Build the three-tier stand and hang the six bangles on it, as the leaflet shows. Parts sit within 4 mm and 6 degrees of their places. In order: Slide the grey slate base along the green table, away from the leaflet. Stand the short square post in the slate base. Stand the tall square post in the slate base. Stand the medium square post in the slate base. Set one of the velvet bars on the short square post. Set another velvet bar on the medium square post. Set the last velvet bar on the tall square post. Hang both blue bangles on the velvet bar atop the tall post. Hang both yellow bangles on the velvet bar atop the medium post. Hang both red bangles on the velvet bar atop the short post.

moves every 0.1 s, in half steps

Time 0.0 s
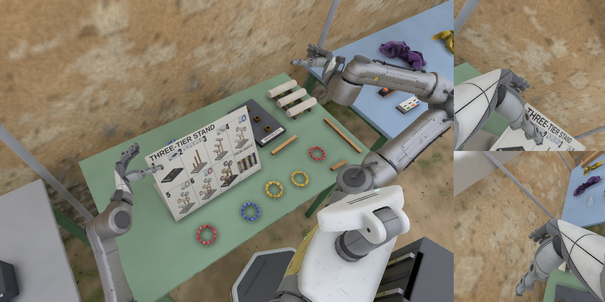C556 R569652458423515562564513576103t509490633i525612635m507613635r489613631e675646395 L437691371565510575576491435104t509510633i525388635m506387635r489387631e446727245

R501498497 L501498497
L499500494499500503500
L495502489497498503500
L489506481493498510500
L482510471488496517500
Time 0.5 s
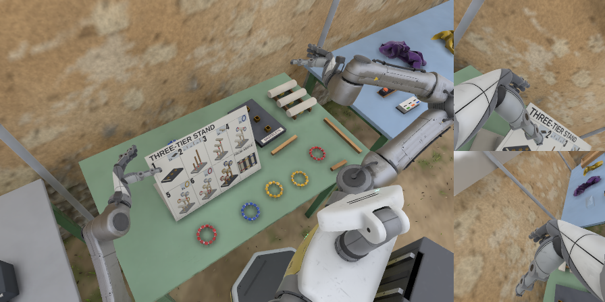C556 R569652458423516562564513576103t509490633i525612635m507613635r489613631e675646396 L435692369564516575577493437104t509510633i525388635m506387635r489387631e446726243

L475514461483496521500
L473518455480496524500
L469520453481494526500
L469520453480494529500
L469520453480494527500
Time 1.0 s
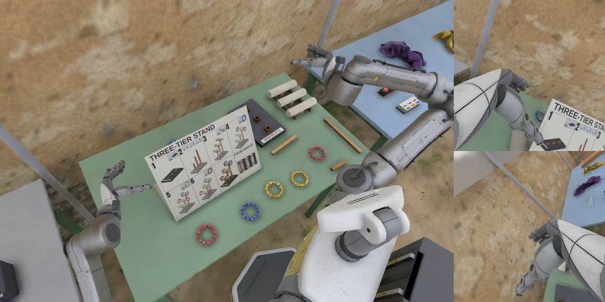C556 R569652457423515562564513576103t509490633i525612635m507613635r489613631e675646396 L428698358554540574581500441104t509510633i525388635m506387635r489387631e445717232

L471520452480494527500
L472522454480494527500
L470522454478494528500
L470520454480494527500
L472520454480494527500
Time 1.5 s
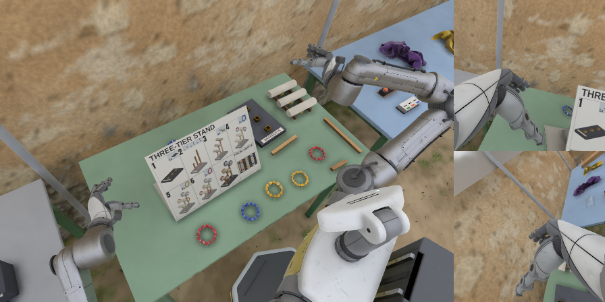C556 R569652457423515562564513576103t509490633i525612635m507613635r489613631e675646396 L418706344535567566583511445104t509510633i525388635m506387635r489387631e445708221

L472522454480494527500
L473522455480494527500
L473522455480494527500
L472522454478494528500
L473522455478494528500
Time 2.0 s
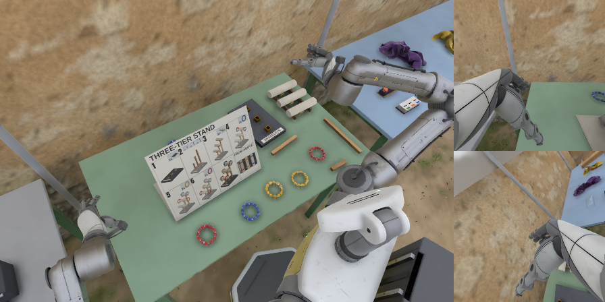C556 R569652457423515562564513576103t509490633i525612635m507613635r489613631e675646396 L409713332512585552582521447104t509510633i525388635m506387635r489387631e448700212

L473524455480494527500
L471524456480494527500
L471524456480494527500
L473524455480494527500
L473526455480494527500
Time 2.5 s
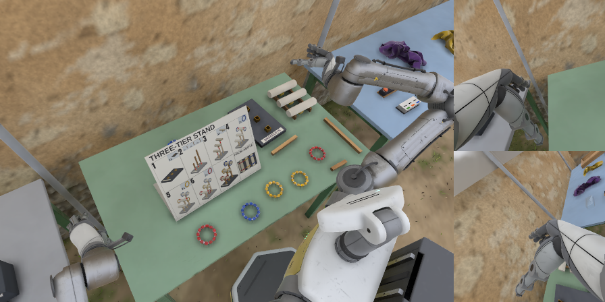C556 R569652457423516562564513576103t509490633i525612635m507613635r489613631e675646396 L400721319486593535578532446104t509510633i525388635m506387635r489387631e451695206

L474522459480494524500
L480520465481494522500
L483514473486496517500
L489510481492498512500
L495504489496498506500
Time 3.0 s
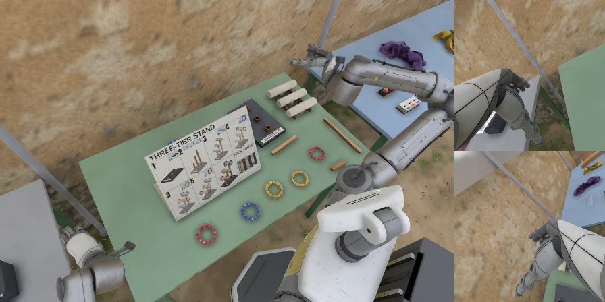C556 R569652457423516562564513576103t509490633i525612635m507613635r489613631e674646396 L394725311470593523575537445104t509510633i525388635m506387635r489387631e453692202

hold
L502498499
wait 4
L504496498
hold
hold
hold
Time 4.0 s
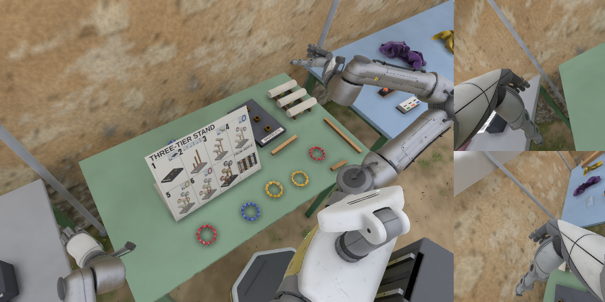C556 R569652457423516562564513576103t509490633i525612635m507613635r489613631e674646396 L394725311470593522575537445104t509510633i525388635m506387635r489387631e453692202

R502496499 L502496499
R502488499e497490503 L502488499e499494503
R504480498e499480503 L502478499e499482503
R504470498e499470503 L501470497e499472503
R504462498e497464503 L501462497e499466503
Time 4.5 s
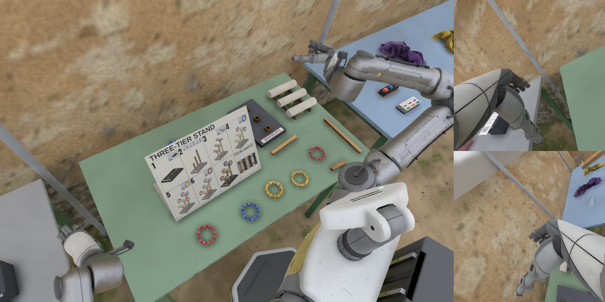C556 R569646457423515562564513576103t509490633i525612635m507613635r489613631e675642396 L394720311470593522575537445104t509510633i525388635m506387635r489387631e453688202

R502454499e497460503 L502454499e499460503
R502450499e498460505 L502450499e499458503
R502452499e498460505 L502450499e499458503
R501452497e498458505 L502452499e499458503
R503456497e497458503 L504456498e499458503
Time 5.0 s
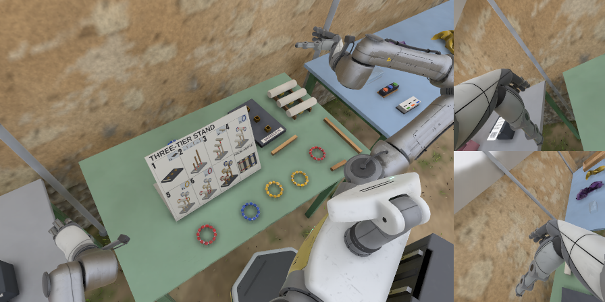C556 R569634457423516562564513576103t509490633i525612635m507613635r489613631e674631396 L394707311470593522575537445104t509510633i525388635m506387635r489387631e453677202

R504456498e497458503 L502456499e499458503
R502456499e497458503 L502454499e499458503
R502458499e497460503 L502456499e499462503
R502460499e497462503 L502460499e499464503
R504462498e498464505 L502462499e499464503
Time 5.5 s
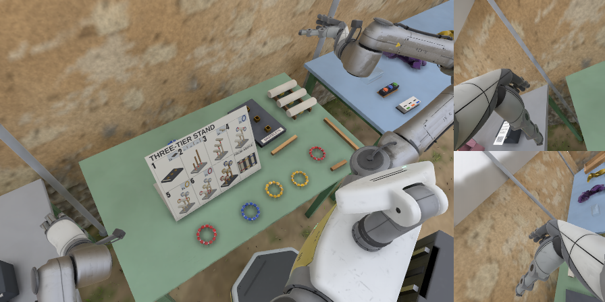C556 R569623457423516562564513576103t509490633i525612635m507613635r489613631e674620396 L394697311470593522575537445104t509510633i525388635m506387635r489387631e453666202

R504458498e498460505 L501458497e499460503
R501458497e497456503 L503458497e498460501
R502460499e497458503 L504460498e499462503
R502458499e497460503 L502458499e499462503
R504458498e498462505 L502458499e499462503
